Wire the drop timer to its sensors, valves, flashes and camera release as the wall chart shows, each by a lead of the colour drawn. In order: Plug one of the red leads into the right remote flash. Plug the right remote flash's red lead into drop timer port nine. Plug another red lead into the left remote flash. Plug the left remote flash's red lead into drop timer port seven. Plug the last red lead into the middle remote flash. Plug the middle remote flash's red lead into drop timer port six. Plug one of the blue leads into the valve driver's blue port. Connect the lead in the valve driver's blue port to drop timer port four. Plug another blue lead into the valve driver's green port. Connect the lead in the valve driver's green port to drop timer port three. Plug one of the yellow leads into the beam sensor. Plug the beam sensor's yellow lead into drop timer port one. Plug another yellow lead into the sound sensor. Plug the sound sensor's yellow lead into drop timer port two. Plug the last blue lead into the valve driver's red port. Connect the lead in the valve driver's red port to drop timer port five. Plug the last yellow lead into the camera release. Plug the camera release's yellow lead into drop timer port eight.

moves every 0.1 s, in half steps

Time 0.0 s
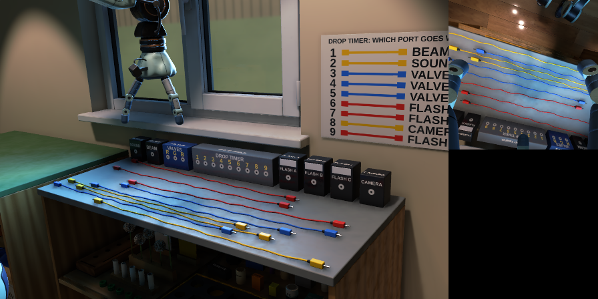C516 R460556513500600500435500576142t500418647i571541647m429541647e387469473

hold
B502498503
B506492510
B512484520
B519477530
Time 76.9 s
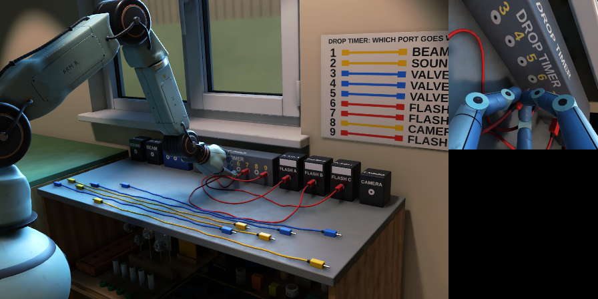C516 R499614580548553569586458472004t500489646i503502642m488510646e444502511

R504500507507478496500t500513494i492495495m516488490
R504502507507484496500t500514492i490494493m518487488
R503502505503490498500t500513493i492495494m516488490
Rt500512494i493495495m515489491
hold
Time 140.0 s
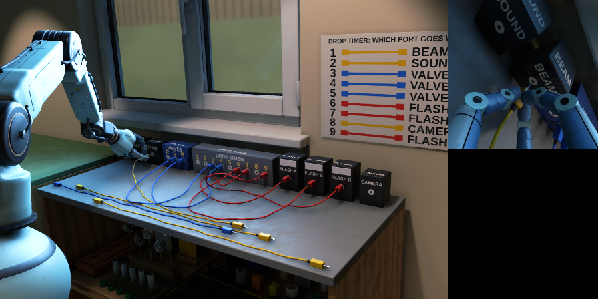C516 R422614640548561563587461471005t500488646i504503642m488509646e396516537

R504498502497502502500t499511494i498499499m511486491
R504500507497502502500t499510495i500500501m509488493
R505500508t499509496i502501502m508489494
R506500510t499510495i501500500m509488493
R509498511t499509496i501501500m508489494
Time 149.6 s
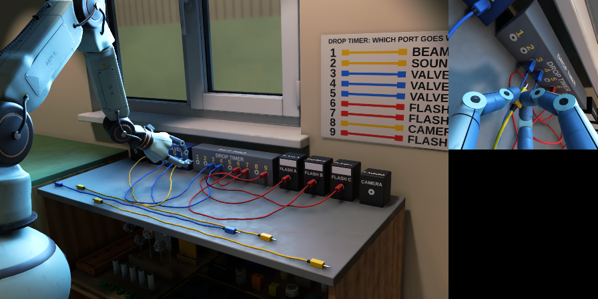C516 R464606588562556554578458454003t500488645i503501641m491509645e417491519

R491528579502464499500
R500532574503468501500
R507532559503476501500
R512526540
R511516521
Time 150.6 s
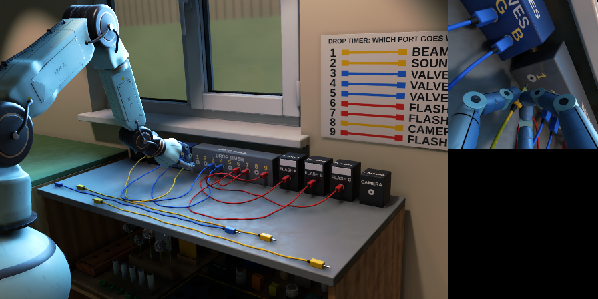C516 R466614606551554567585458469003t500488645i503501641m491509645e422503525

R502502506503508498500
R502500506502506499500t500515492i489494493m518485486
R502500503502504499500
hold
hold
hold
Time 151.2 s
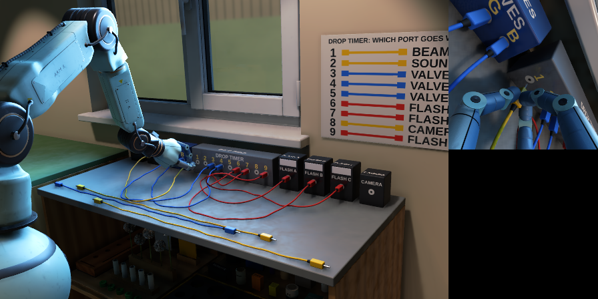C516 R466614606555552565583458464003t500487645i502501641m491509645e421505527

R502500503502500499500
R504500507
R504500507502500499500
R505498508
R506498510
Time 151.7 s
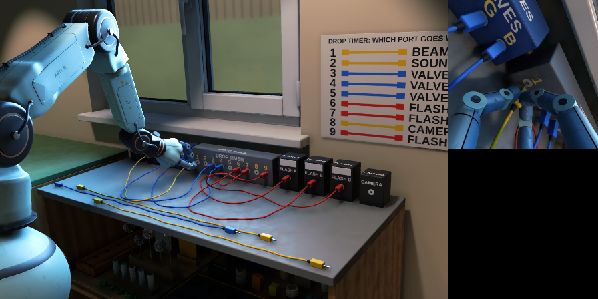C516 R467614608555551566583457464003t500487645i502501641m491509645e421506527

R509500511
R510502512
R511500514
R512500516
R512500516
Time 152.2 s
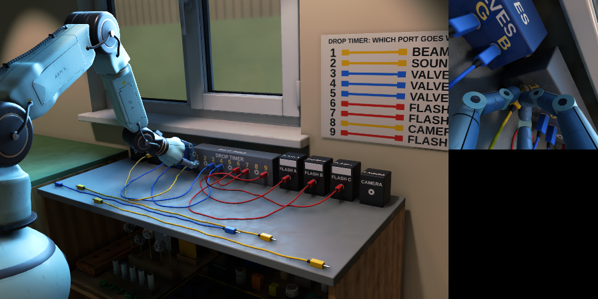C516 R469614610555551566583457464002t500487645i502501640m490508645e422507528

R514502517
R514502517t500516491i492496494m520486485
hold
R509502511i491495493m520486486
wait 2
R506502506t500508496i495497497m510493494
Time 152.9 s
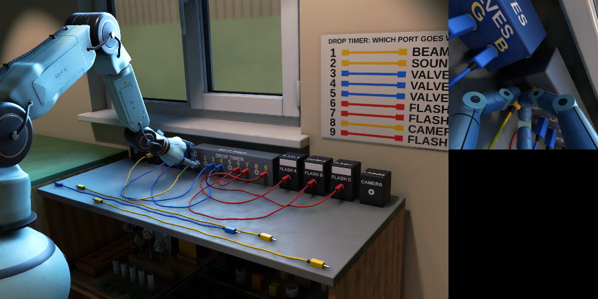C516 R470614611555552566583457464002t500488645i501501640m490508645e422507528

R501502502t500501500i499500500m501500500
R500502500t500498500i502501500m498501500
R499500498t500496500i504502500m497501500
R494490490m497501499
R484478482500498500500
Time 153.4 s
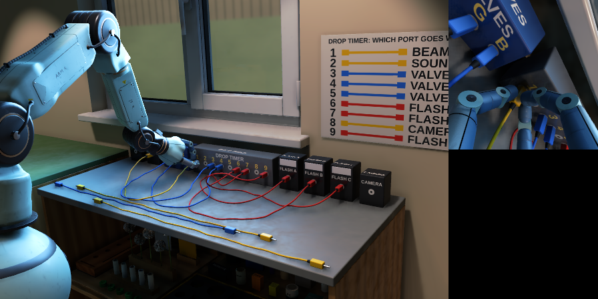C516 R468613610555551566583457464010t500483645i505502640m487510645e422506527

R471468473500488500500t500499500i505503502m498501500
R462464467498478501500t500498500i508505504m497500501
R456464464497470502500t500497501i509506505m497500501
R452470466497464502500i508505504
R448478467497462502500i506503503m498500501
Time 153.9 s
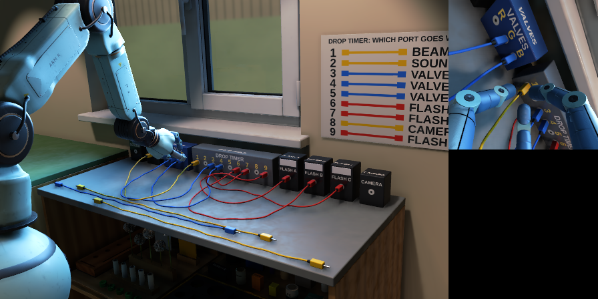C516 R456604602537553576589458486022t500480646i515509645m484511646e421493519

R446482468497462502500
R443484470497460502500i502501501
R444488472497460502500
R442492473496460500500
R441496474494462502500
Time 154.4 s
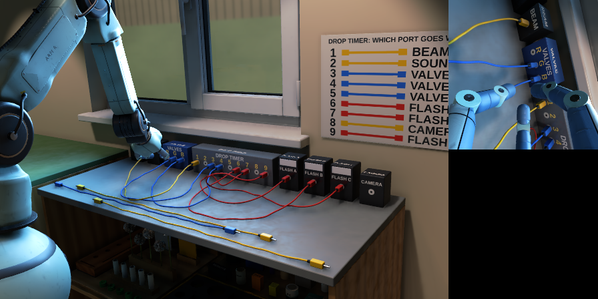C516 R440601594508556582589458519024t500480646i517510646m482511647e423486512

R440496477496462500500
R442498476496460500500
R441500478496460500500
R439504480496460500500
R438506481496460500500
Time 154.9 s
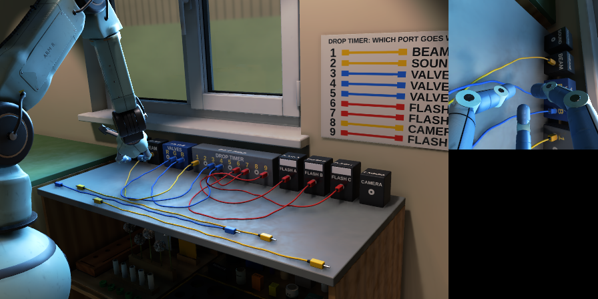C516 R423601588480559578576460551024t500480646i517510646m482511647e423483509

R438508481496460500500
R439510482497460499500
R438512485497460499500
R436516486496460498500
R439516490496462498500
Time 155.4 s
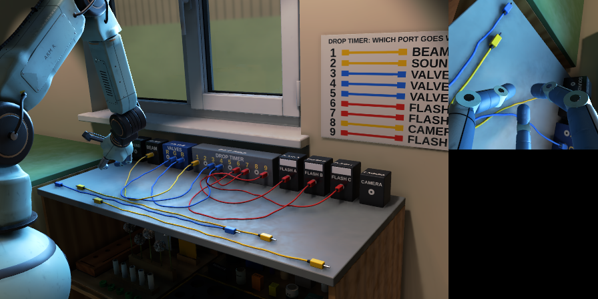C516 R405604584455562564552461575024t500480646i517510646m482511647e422485511

R438520492497460499500
R439524494497462499500
R444530498496466498500
R451532501498472497500
R461530506499484498500
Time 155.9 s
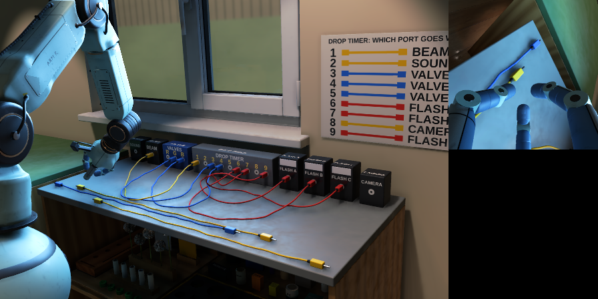C516 R390611583439565546526462589024t500480646i517510646m482511647e419491518

R475524509500494500500
R487514506
hold
hold
R493504504
R483510511
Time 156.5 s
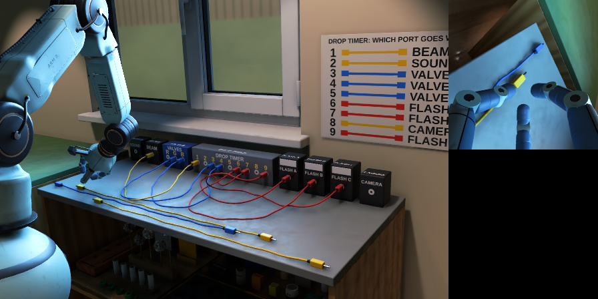C516 R387614584439565545525462589024t500480646i517510646m482511647e418494521

R473522517
R469530518501500502500
R475530513
R487524509500500500500
R493520504
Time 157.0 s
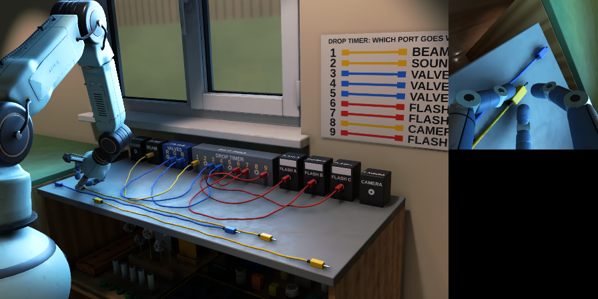C516 R381621588438564545525462589024t500480646i517510646m482511647e415501527

R496514505
Rt500499501
R499508503t500508501i492495500m504497500
hold
Rt500503501i496498500m504497500
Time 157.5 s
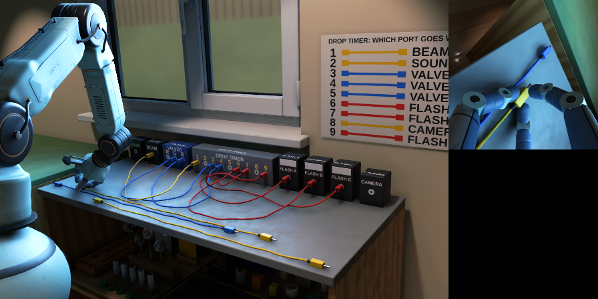C516 R380622588438564545525462589014t500487646i512507647m485509647e415502527

Rt500501500i499499499m502498499
Rt500507497i491495495m511493495
Rt500514493i483490490m519488489
Rt500518490i480488486m523485484
Rt500516491i486492490m521485485
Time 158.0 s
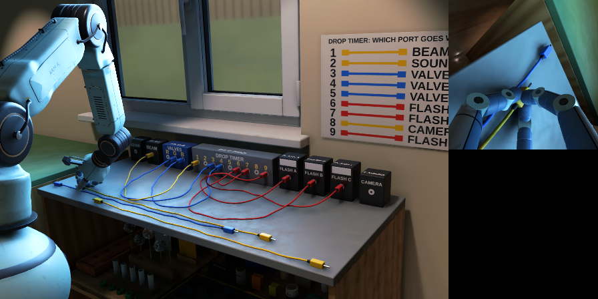C516 R380623589438564545525462589004t500490646i504502643m488510646e415502528

Rt500515492i487493491m520486487
Rt500514492i488493492m519486487
Rm518487488
Rt500513493i489494493
hold
R501494502m517487489
R502480503i490494493
R504464507500506500500
